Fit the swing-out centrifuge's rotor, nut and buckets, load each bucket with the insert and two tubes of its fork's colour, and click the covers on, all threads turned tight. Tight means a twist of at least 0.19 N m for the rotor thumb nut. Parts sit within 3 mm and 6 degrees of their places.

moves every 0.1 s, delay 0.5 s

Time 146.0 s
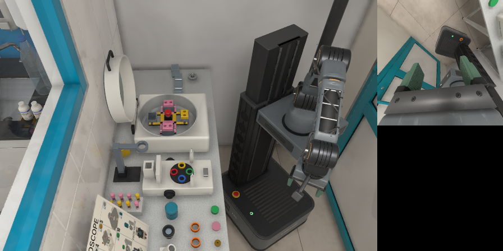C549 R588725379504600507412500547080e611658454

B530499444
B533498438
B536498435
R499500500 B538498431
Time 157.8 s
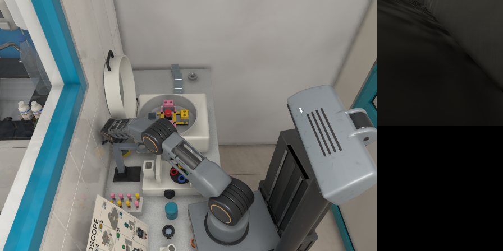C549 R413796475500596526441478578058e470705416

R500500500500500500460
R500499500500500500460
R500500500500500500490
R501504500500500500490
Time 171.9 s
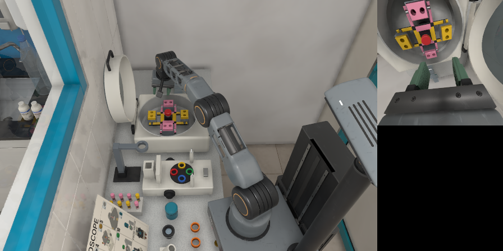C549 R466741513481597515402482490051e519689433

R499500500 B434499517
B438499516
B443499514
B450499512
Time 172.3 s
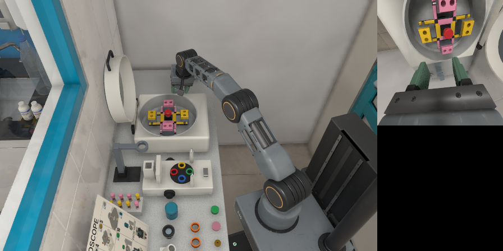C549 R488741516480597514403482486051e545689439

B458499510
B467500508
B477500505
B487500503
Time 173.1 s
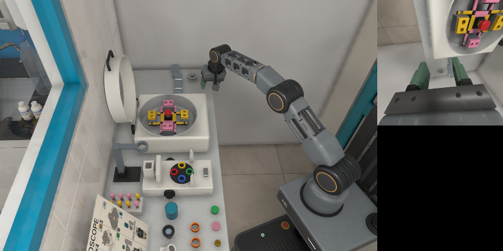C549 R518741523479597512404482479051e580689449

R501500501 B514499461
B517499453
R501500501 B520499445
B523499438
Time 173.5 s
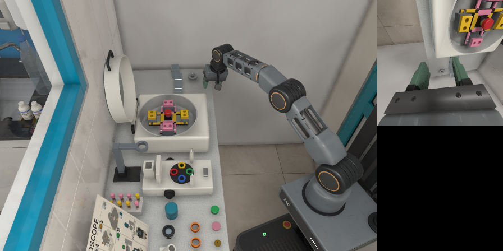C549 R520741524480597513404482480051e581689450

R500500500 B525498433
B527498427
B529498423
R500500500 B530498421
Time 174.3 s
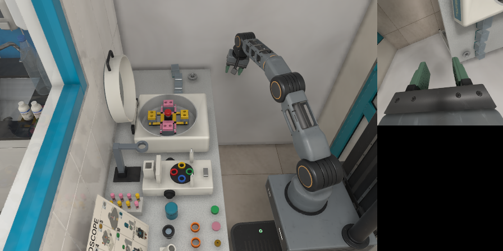C549 R552741553485597519403482515051e583689463

B528498428
R500500500 B526498431
B524498435
R500500500 B522498441
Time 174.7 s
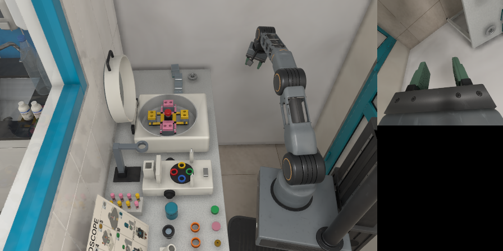C549 R580741566490597522409482539051e588689470

B519499450
R499500500 B515499459
B512499467
R500500500 B509499475
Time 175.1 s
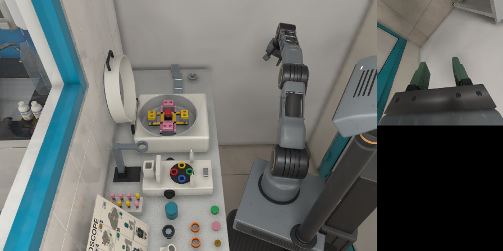C549 R605741571495597524419482557051e592689476

B505499486
R498500500
hold
hold
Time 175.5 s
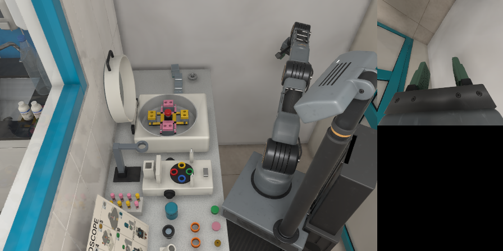C549 R620741571498597524427482566051e596689479

hold
R493501494500500500479 B500500500
R485502486
R475503476499500500500
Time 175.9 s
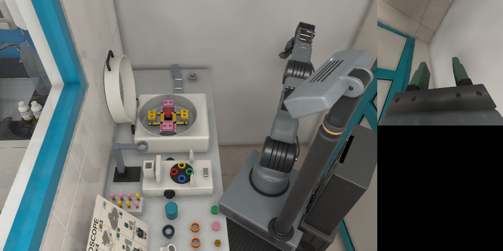C549 R622741571499597524429482568051e596689479

R467504469498500500500
R460505463498500500500
R457506458498500500500
R455506456498500500500
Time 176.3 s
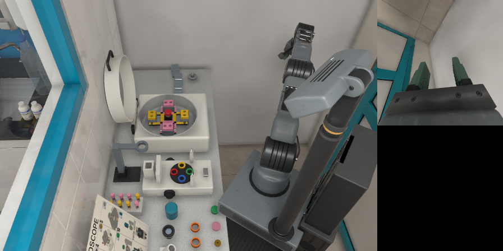C549 R619741569499597524429482568051e594684477

R454507456497500500500
R454507457
R455507457497500500500
R455507456
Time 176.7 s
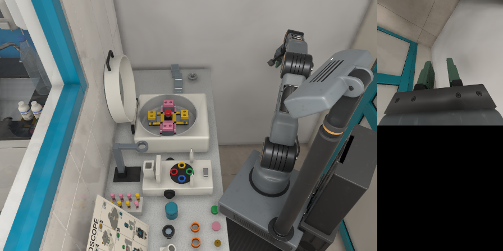C549 R603744554499597522429484569030e586668465

R455507456498500500500
R454507456497500500500
R454507457
R455507458497500500500
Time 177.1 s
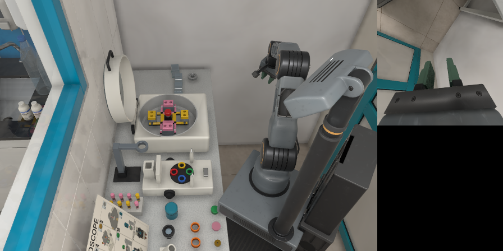C549 R583746536499598520429486569030e577658452

R455506457
R454506457498500501500
R454507457497500501500
R454507458
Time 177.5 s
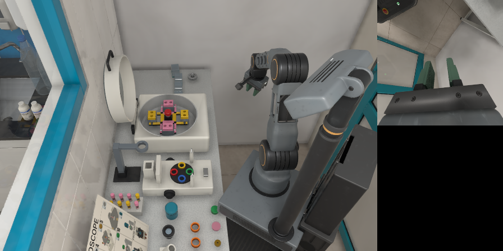C549 R563749518500599517429488570030e571653440

R454507457497500500500
R454507457
R454507457497500500500
R454507457
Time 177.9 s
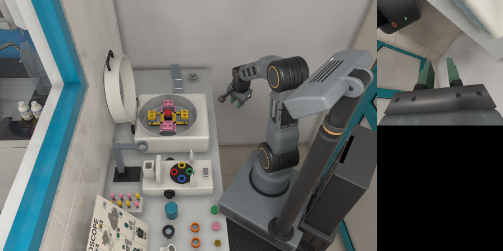C549 R544752500499599514429489570030e568651431

R453507457498501500500
R453507458497501501500
R453506458497500501500
R454507457497500500500
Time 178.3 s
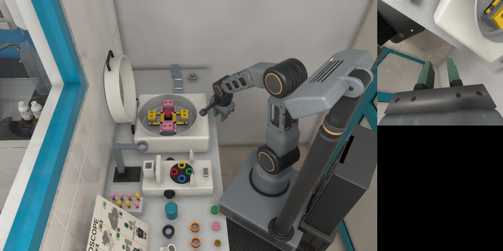C549 R524755482500599512429492570030e564650426

R453507457
R452507457498500500500
R452507457497500500500
R453507457
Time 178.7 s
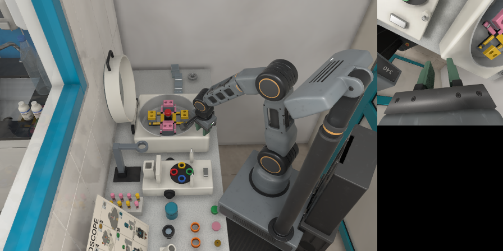C549 R504758464500600509430493571030e557652425

R453507457498500501500
R452507457498500501500
R453508457497500500500
R453509457
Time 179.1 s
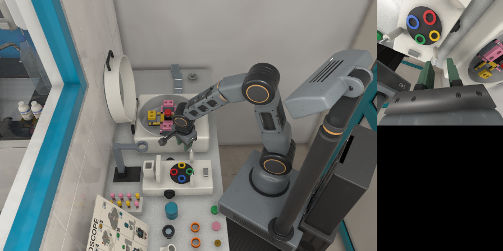C549 R484761446500600506430496571030e545655424

R454510457498500500500
R457516460498500500500
R461524465498501500500
R472529475498501501500
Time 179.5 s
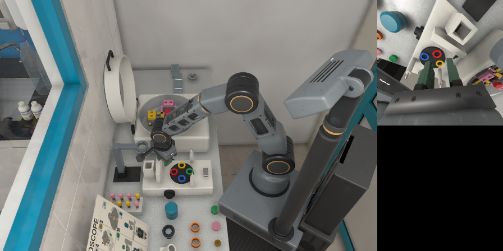C549 R465764428500600504430498571030e531662419

R483531485
R492525494
R497518499
R499509500
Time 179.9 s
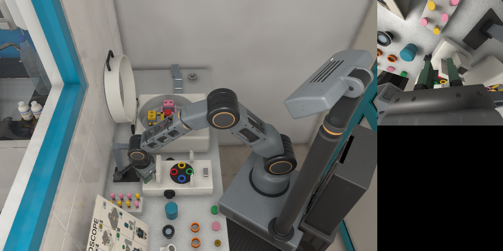C549 R447770412501600501430499572030e517673413

hold
hold
hold
R501504500
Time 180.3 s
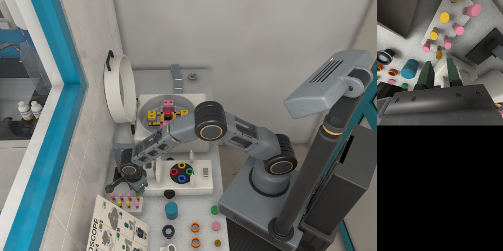C549 R442781408500600500430500572030e510681412

R501509500500499499500
R501512500
R501512499
R501511499
R500512500
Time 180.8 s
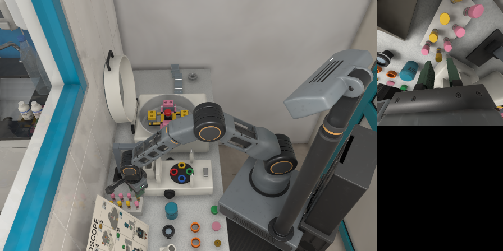C549 R442782408499600500430499572030e510682412

R500512501
R500510501
R501506500
hold
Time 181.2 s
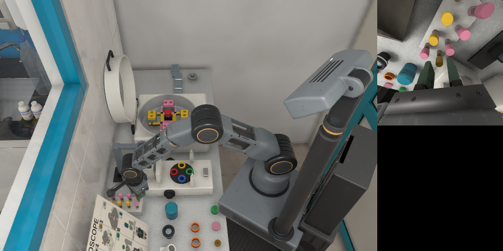C549 R442787408501600500430500571030e508684411

hold
R500499500500500500496
hold
hold
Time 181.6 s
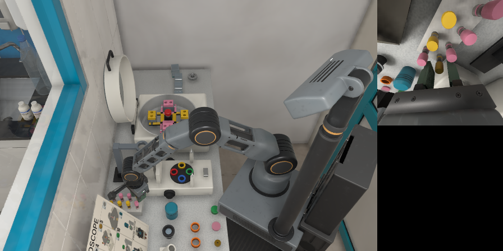C549 R442791408501600500430500571030e507687411

hold
R500500500500500500496
hold
R500500500500500500496
hold
R500500500500500500496
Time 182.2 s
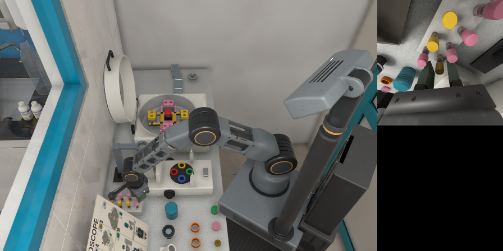C549 R442791408501600500430500571026e507687411

hold
R500500500500500500496
hold
R500500500499500500496
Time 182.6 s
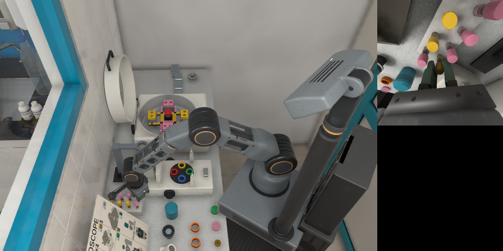C549 R442791408501600500430500571018e507687411

hold
R500500501500500500506
hold
R500500500
R500498500
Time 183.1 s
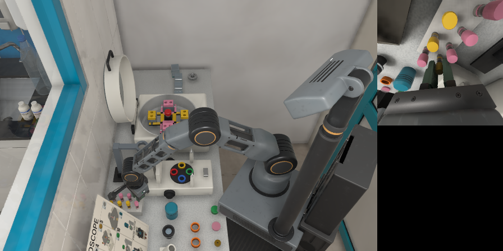C549 R442791408501600500430500571014e507687411

R500491500
R500483500
R500477500
R500474500
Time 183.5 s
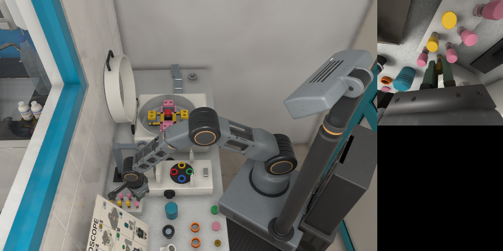C549 R442791408501600500430501571014e507687412

R500466500
R500458501
R502448504
R507444509500501500500
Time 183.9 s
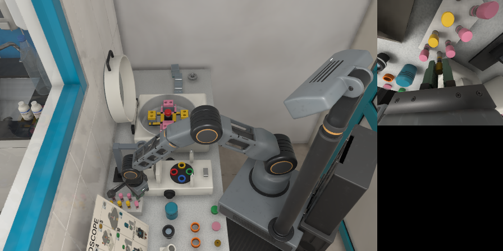C549 R442785408500600500430500571014e509683412

R519450522
R530465536
R537481545500501499500
R540492549500502499500
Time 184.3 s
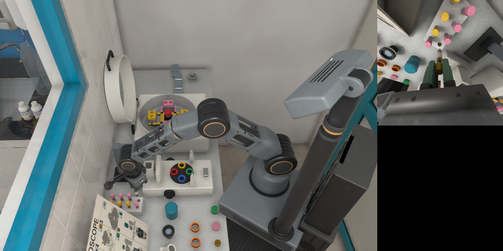C549 R443768408500600500430500571014e515675412

R541499551
R539501552500501500500
R536502555501502500500
R533502556
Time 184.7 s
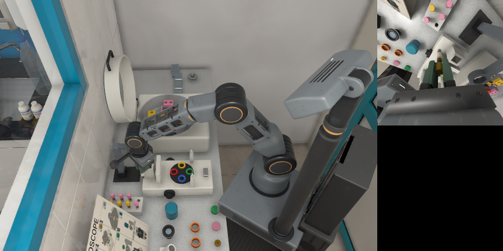C549 R454751421500600500431500572014e529663417

R529502559500501499500
R524501561500501499500
R519501563501502500500
R515502563501502500500
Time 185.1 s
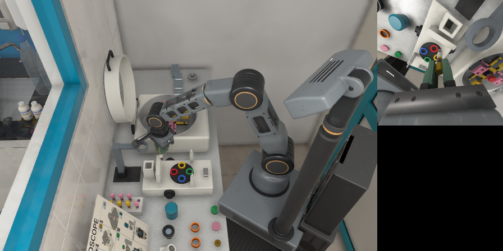C549 R471751443500600499433500574014e540657424

R511502565
R508503566500501500500
R506504564500502500500
R505506560
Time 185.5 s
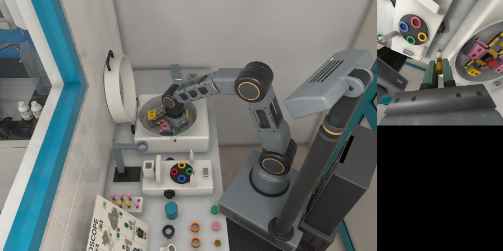C549 R482751468500600499434500575014e544657432

R505511551501501500500
R504515539
R502516523
R500515510
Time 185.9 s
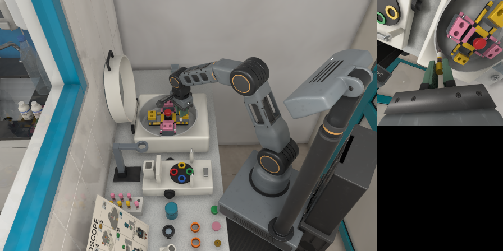C549 R487752495500600499436501577014e542662445

R500509503
R500504501
hold
hold
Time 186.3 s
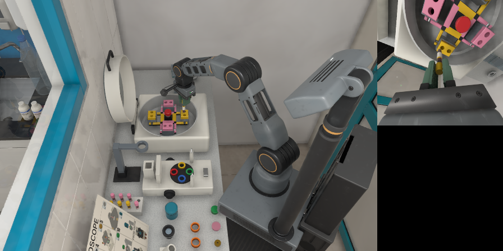C549 R489757512500600499436501577014e539670455

R501502500
R502505500
R502508500
R501509500
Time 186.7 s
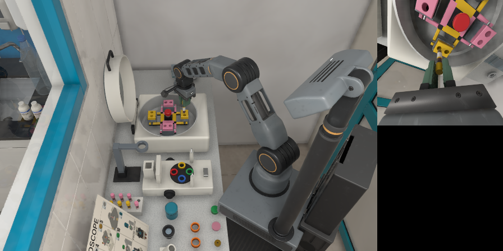C549 R489759512500600500436500577014e538671456

R501509499501500501500
R500511500
R500515500
R499518500
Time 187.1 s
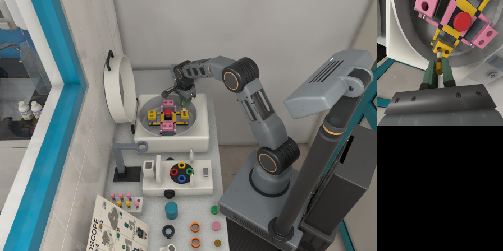C549 R489761512500600500436500577014e538671456

R500518500
R500515500
R500513500
R500509500
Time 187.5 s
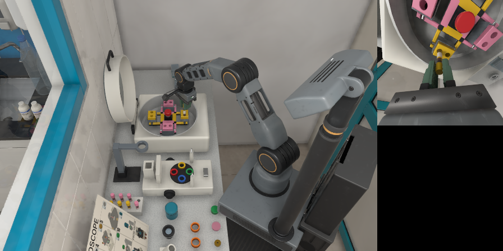C549 R490766512499600501436499577014e537673457

R500505500
hold
hold
R500501500499500499511
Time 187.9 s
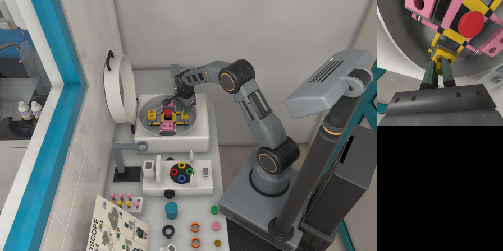C549 R489773512499600501436499577014e536676459

hold
hold
hold
hold
hold
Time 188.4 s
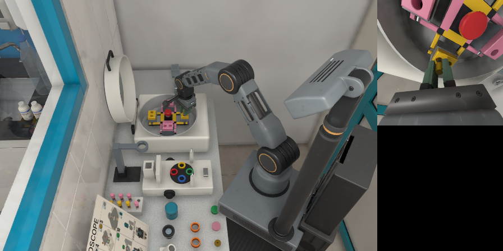C549 R489774512499600501436499577014e535676460

hold
hold
R500498500
R500490500
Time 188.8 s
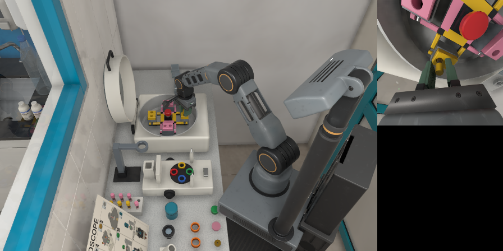C549 R489774512500600500436500577025e535676460

R500480500
R500466500
R500454499500501500505
R499446492
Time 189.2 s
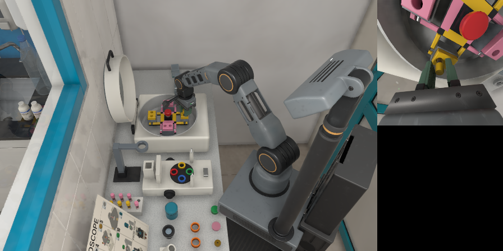C549 R489774512500600500436500577025e535676460

R498445483500502500500
R496458465500503500500
R495476449500505500500
R495496440500506500500
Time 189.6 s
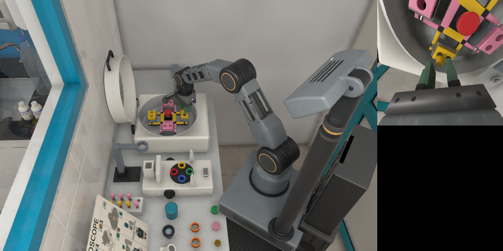C549 R489763512500600500436500577025e538671456

R494509438500506500500
R493517439500506500500
R492518438499506500500
R490518439499506500500
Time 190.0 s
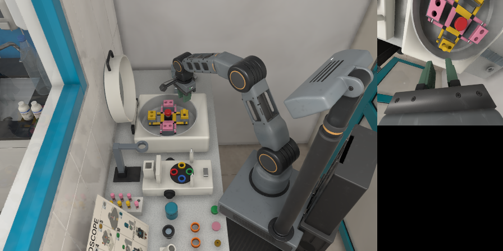C549 R488743499499600501440499580025e544661444

R487518440499506500500
R482519441500506500500
R479519442500507500500
R475519443499507500500
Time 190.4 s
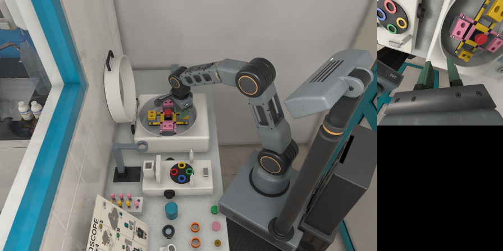C549 R485747476499600501447499585030e546656432

R472519444499506500500
R468519446500506500500
R466519448500506500500
R463519449499506500500
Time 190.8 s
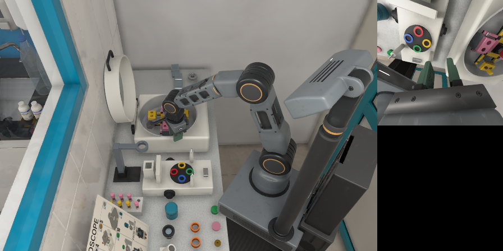C549 R478755451499600501455499589030e542656425

R462519451499506501500
R464521453500506501500
R467523455500506501500
R473525464499504500500
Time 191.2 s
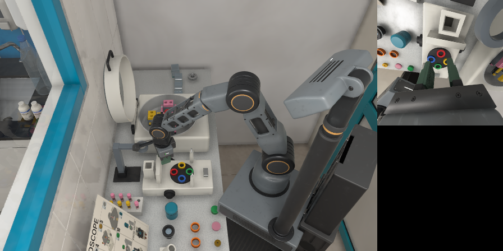C549 R465762428500600501464499593030e530662419

R480525475499503500500
R489522487
R496517495
R499510499500500501500
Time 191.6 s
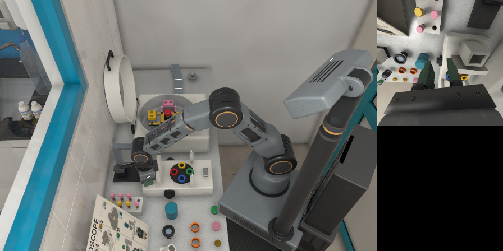C549 R450770408500600501472499596030e517673410

hold
hold
hold
R500506501
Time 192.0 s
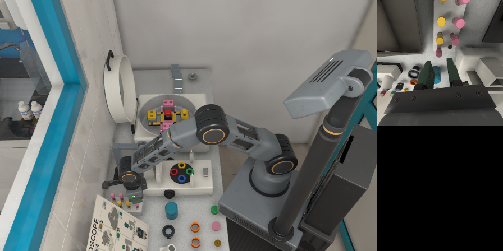C549 R443779398500600501476500597030e511681407

R501513501
R501518501499499500500
R501518501
R500516500
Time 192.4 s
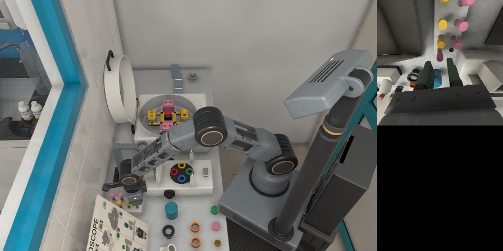C549 R442781398500600501476499597030e510681407

R500514500
R500508500
hold
R500500500
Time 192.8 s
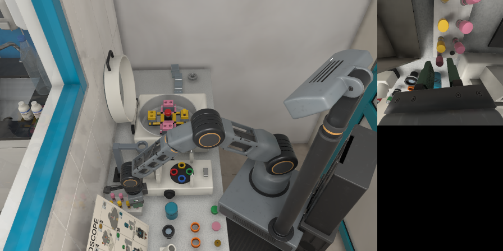C549 R443787399500600500475500597030e508685407

R500500500500500500496
hold
hold
R500500500500500500496
